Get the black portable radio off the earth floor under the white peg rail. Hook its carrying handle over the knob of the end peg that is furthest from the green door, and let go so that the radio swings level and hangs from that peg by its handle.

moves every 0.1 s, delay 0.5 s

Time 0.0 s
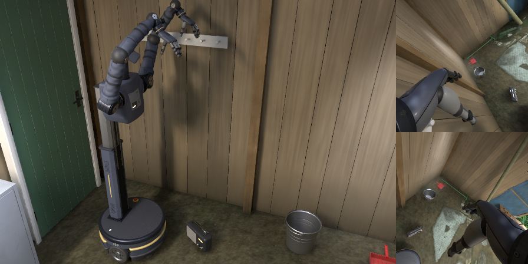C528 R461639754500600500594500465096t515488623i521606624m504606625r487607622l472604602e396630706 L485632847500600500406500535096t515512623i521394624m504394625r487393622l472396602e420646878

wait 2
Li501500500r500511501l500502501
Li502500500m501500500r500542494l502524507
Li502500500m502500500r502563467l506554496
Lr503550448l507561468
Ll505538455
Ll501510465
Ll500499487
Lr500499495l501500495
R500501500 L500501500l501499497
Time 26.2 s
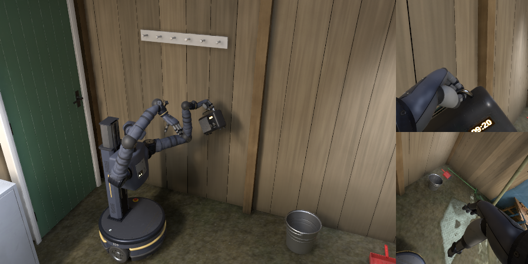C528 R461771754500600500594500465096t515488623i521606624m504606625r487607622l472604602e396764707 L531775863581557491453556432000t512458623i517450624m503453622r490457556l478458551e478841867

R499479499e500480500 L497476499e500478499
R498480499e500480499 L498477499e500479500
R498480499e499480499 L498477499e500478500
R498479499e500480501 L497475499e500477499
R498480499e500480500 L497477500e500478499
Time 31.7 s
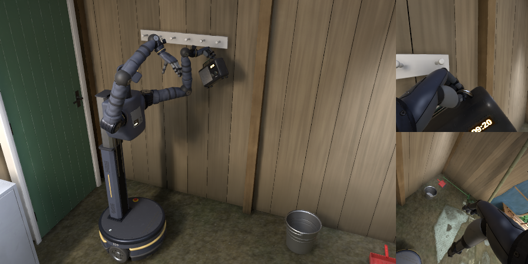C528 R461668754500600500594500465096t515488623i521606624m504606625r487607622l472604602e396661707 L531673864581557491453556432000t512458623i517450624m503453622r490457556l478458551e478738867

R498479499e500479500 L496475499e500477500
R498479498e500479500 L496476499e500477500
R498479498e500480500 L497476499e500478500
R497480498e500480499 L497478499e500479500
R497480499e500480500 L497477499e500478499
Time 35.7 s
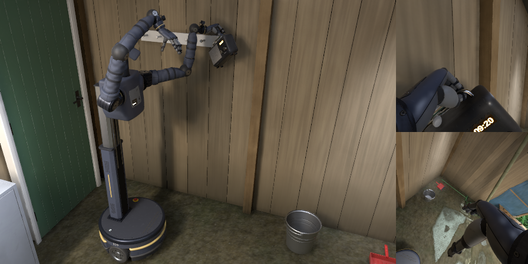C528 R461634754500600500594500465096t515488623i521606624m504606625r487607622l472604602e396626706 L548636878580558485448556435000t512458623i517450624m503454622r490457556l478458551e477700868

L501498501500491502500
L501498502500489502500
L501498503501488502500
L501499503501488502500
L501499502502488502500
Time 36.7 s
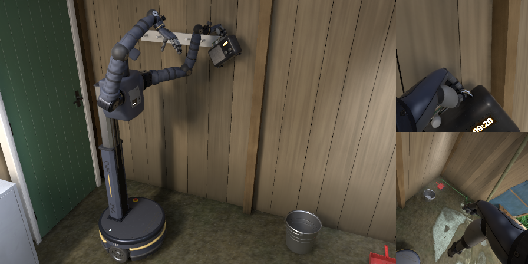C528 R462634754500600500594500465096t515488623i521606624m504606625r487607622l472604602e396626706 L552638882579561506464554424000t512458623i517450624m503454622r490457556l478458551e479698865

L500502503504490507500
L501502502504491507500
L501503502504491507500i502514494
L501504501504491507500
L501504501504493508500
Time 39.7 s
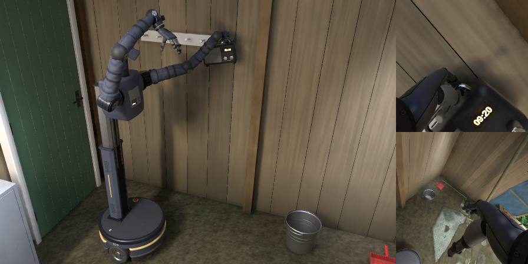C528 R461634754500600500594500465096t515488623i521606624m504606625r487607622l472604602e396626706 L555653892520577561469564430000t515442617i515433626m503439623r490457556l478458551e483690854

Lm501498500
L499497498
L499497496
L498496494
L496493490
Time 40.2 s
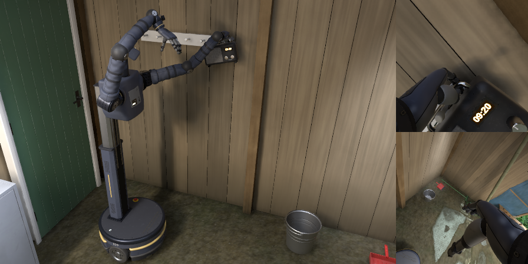C528 R461634754500600500594500465096t515488623i521606624m504606625r487607622l472604602e396626706 L556653892520577561469564430000t516437614i515425625m503424625r490457556l478458551e483690854

L494490486t502493495
L493486483
L492482480e500487492
L489482474
L487484469
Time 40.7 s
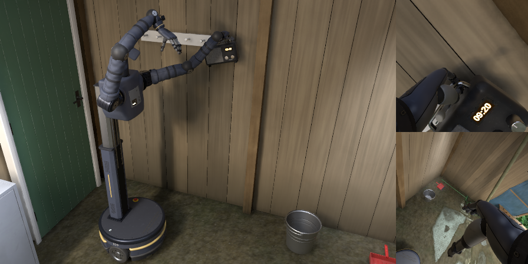C528 R461634755500600500594500465096t515488623i521606624m504606625r487607622l472604602e396626706 L555653891520577561469564430000t517436614i515426625m503423625r490457556l478458551e483690854

L485486464
L484487461
L485487461
L486487460i499502500m500504499
L486487465
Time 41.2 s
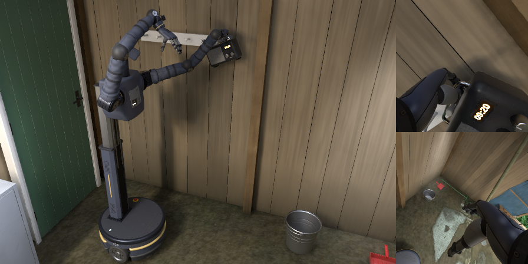C528 R461634755500600500594500465096t515488623i521606624m504606625r487607622l472604602e396626706 L552647882520577561469564430000t517437614i515426625m503422625r490457556l478458551e483686850

L487489472m501501500
L489491481
L491493488
R497499502 L493494494
hold
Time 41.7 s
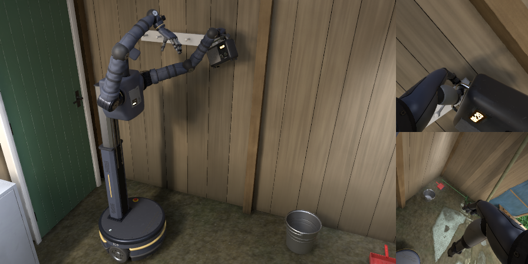C528 R461634755500600500594500465096t515488623i521606624m504606625r487607622l472604602e396626706 L546642865520577561469564430003t517441617i515426625m503421625r490457556l478458551e485683842

hold
hold
R498500498 L498497497
hold
hold
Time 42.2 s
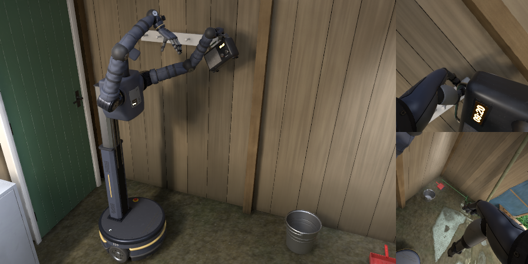C528 R461634754500600500594500465096t515488623i521606624m504606625r487607622l472604602e396626706 L542640854520577561469564430004t517443617i515426625m504421626r490457556l478458551e486681837

hold
hold
R497499500
hold
L498496498
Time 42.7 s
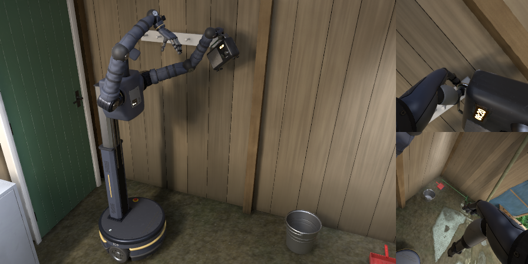C528 R462634755500600500594500465096t515488623i521606624m504606625r487607622l472604602e396626706 L542640855520577561469564430003t517442617i515426625m504421626r490457556l478458551e485682838

hold
hold
hold
hold
hold
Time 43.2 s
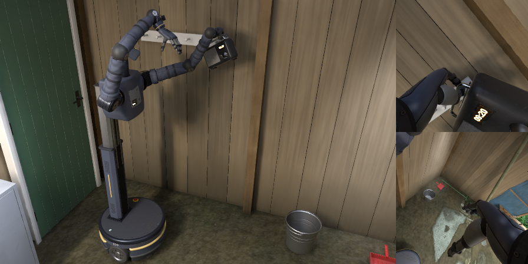C528 R461634755500600500594500465096t515488623i521606624m504606625r487607622l472604602e396626706 L542640855520577561469564430004t517443618i515426625m504421626r490457556l478458551e485682838

hold
hold
hold
hold
hold
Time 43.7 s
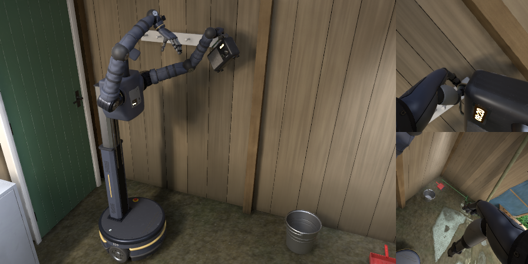C528 R462634754500600500594500465096t515488623i521606624m504606625r487607622l472604602e396626706 L542640854520577561469564430004t517443618i515426625m504421626r490457556l478458551e486681837

hold
hold
hold
hold
hold
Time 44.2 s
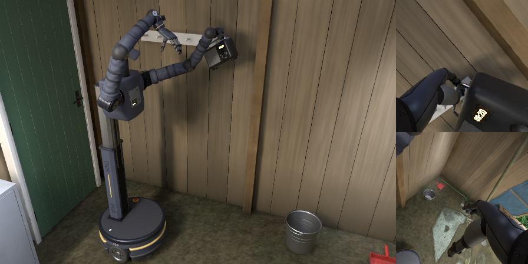C528 R461634755500600500594500465096t515488623i521606624m504606625r487607622l472604602e396626706 L542640855520577561469564430004t517443618i515426625m504421626r490457556l478458551e485681837

hold
hold
hold
hold
hold
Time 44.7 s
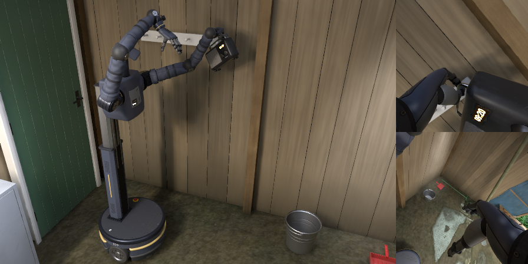C528 R462634754500600500594500465096t515488623i521606624m504606625r487607622l472604602e396626706 L542640855520577561469564430004t517443618i515426625m504421626r490457556l478458551e485681837

hold
hold
hold
hold
hold
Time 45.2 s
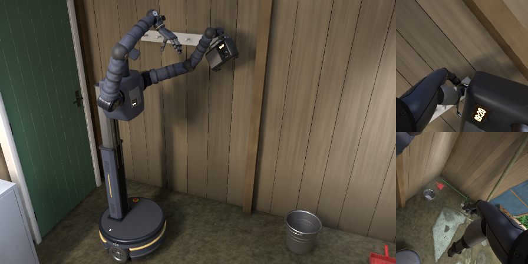C528 R462634754500600500594500465096t515488623i521606624m504606625r487607622l472604602e396626706 L542640855520577561469564430004t517443618i515426625m504421626r490457556l478458551e485681837

hold
hold
hold
hold
Li503501500m500503500
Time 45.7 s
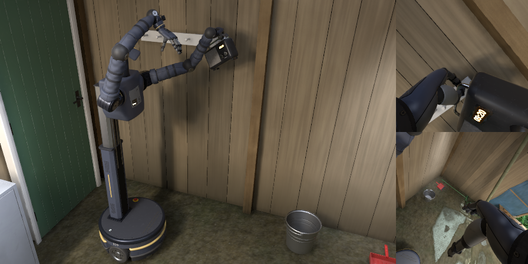C528 R461634754500600500594500465096t515488623i521606624m504606625r487607622l472604602e396626706 L542640855520577561469564430004t517443618i515426625m504421626r490457556l478458551e485681837

Li504506501m500507502
Li504513497m500513496
Li504513497m500513496
Li503513497m500510497
Li502513496m500507499
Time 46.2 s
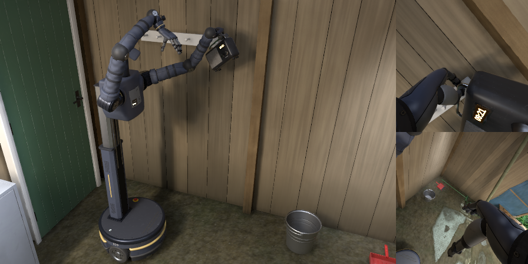C528 R462634754500600500594500465096t515488623i521606624m504606625r487607622l472604602e396626706 L542640855520577561469564430004t517443618i515426625m504421626r490457556l478458551e485681837

Li501513496m500503500
Li501513496m501500500
Lt499483490i500513496
hold
hold
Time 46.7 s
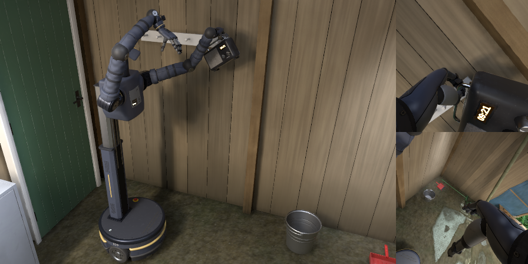C528 R461634754500600500594500465096t515488623i521606624m504606625r487607622l472604602e396626706 L542640855520577561469564430000t518445619i521435624m503430625r490457556l478458551e485681837

L495496499500501499500
L493497501500502499500
L491497503500504500500e501507504
L489498504500505500500e501508506
L486498506500506500500e501510507
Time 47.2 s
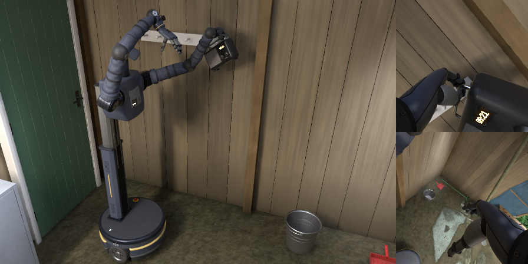C528 R461634754500600500594500465096t515488623i521606624m504606625r487607622l472604602e396626706 L542640855520577561469564430000t517447620i525439624m504429626r490457556l478458551e485681837

L484498507501507500500e501511508
L484497507501508500500e500510509
L485498507500508500500e500509507
L485498507500507500500e500507506
L485498506500507500500e499506508
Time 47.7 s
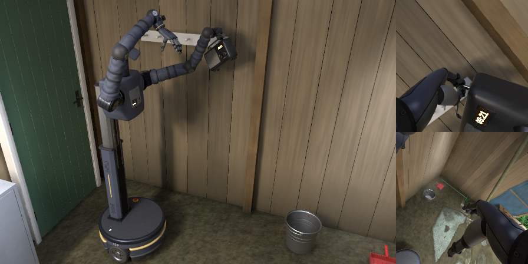C528 R462634754500600500594500465096t515488623i521606624m504606625r487607622l472604602e396626706 L540640856524577559465564431000t516447620i525440624m504429626r490457556l478458551e486685840

L487498504500506500500e499505506
L488497504500505499500e500504502
L491497503500504500500
L493497501500503500500
hold
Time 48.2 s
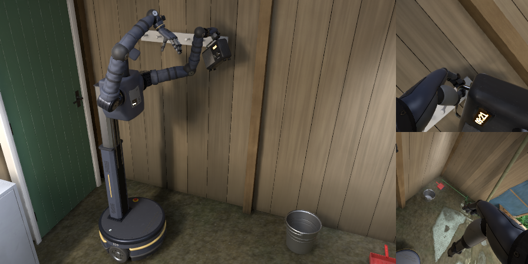C528 R461634755500600500594500465096t515488623i521606624m504606625r487607622l472604602e396626706 L533641861532577556455564437000t516447620i525440624m504429626r490457556l478458551e486691845

hold
hold
L500495498500499500500
L502495499500498500500e502499491
L503496500501497499500e503500489
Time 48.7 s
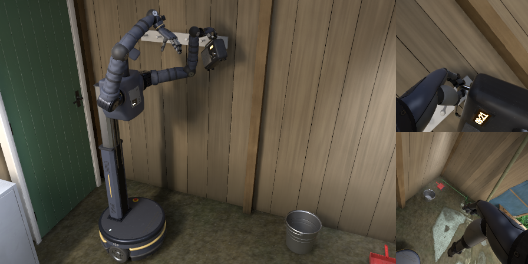C528 R461634754500600500594500465096t515488623i521606624m504606625r487607622l472604602e396626706 L529642864537577552450564442000t516447620i525440624m504429626r490457556l478458551e486694848

L505497500501496500500e502501491
L506496500500497500500e502499490
L505495500500497499500e502498490
L506495502e501499494
L507495505e501497495
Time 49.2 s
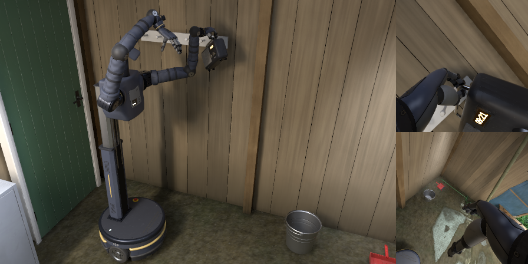C528 R461634754500600500594500465096t515488623i521606624m504606625r487607622l472604602e396626706 L530641864536577552450564441000t516447620i525440624m504429626r490457556l478458551e486694846

L506492508e500494498
L505490510e499492501
L505489511
L505490509
L505492507
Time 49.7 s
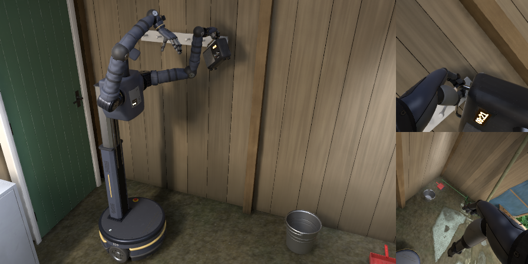C528 R462634754500600500594500465096t515488623i521606624m504606625r487607622l472604602e396626706 L534641866534577555454564438000t516447620i525440624m504429626r490457556l478458551e487695842

L505491504
L504493503
L504495502
L504496503
L503495503
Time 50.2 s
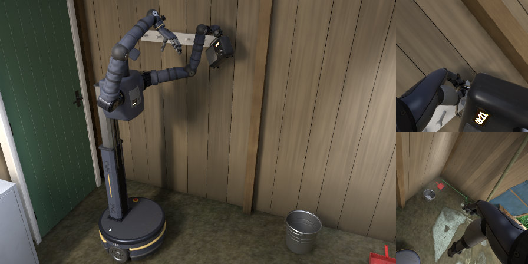C528 R462634755500600500594500465096t515488623i521606624m504606625r487607622l472604602e396626706 L539639872533577554454564438000t516447620i525440624m504429626r490457556l478458551e487692842

L503496502
L503496501
L502496500
L500497499
L500498499500499500500
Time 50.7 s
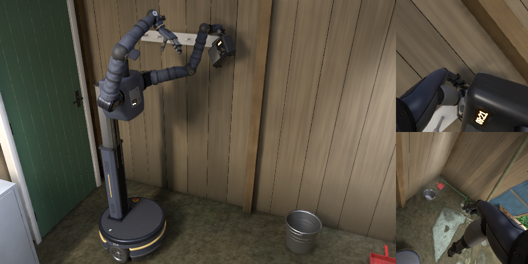C528 R462634754500600500594500465096t515488623i521606624m504606625r487607622l472604602e396626706 L543638875534577555454564438000t516448620i525440624m504429626r490457556l478458551e486690842

L500498500501497500500
L501497501501495499500
L502497501500494499500
L503498502500492500500
L503498503501491500500
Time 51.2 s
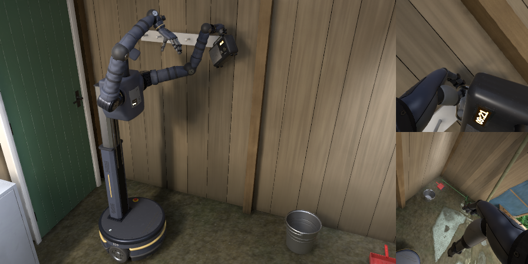C528 R462634754500600500594500465096t515488623i521606624m504606625r487607622l472604602e396626706 L546638876534577555454564438000t516447620i525440624m504430625r490457556l478458551e486689842

L504499503501491500500
L504500504500491499500
L505502506500491499500
L505503507501491500500
L505506508501491500500
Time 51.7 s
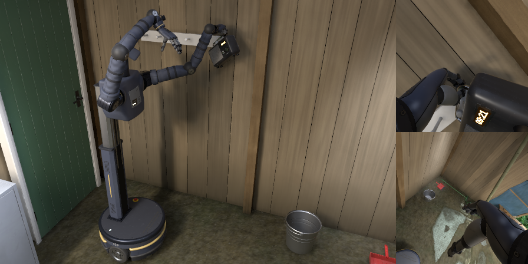C528 R461634754500600500594500465096t515488623i521606624m504606625r487607622l472604602e396626706 L548639878527577558461564434000t516447620i525440624m504430625r490457556l478458551e486687841

L505509509500491499500
L504513510500493499500
L502516509500496500500m500504499
L501517507500499500500m500505498
L500515505
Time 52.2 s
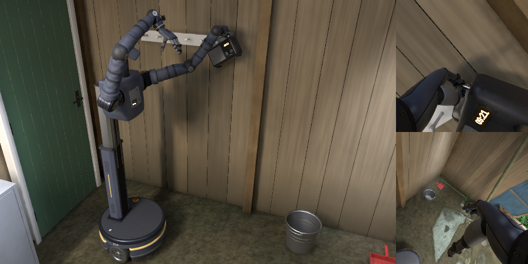C528 R461634754500600500594500465096t515488623i521606624m504606625r487607622l472604602e396626706 L552642882516577562473564428000t516447620i525440624m504430625r490457556l478458551e486682838

L499511503500501500500t504485491
L499507501t504487492m500503499
Lt505488493
L499502500
hold
